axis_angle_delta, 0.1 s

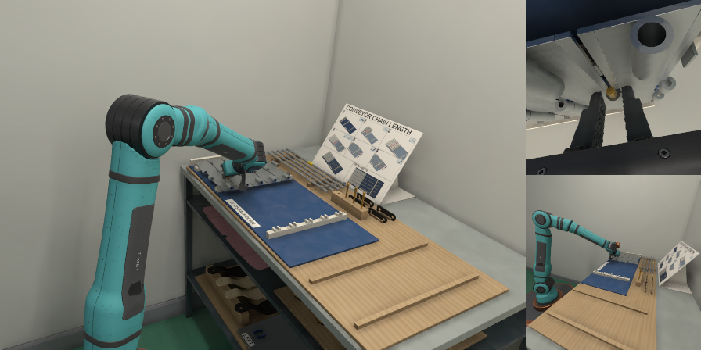R 367 684 51, -29 71 -64, -92 -39 -1, 20. Camera 266 -774 705, 14 90 -40, 99 -13 7

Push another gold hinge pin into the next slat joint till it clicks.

position: 0.7 -1.0 2.4; rotation: -0.97 -0.24 0.00 0.5
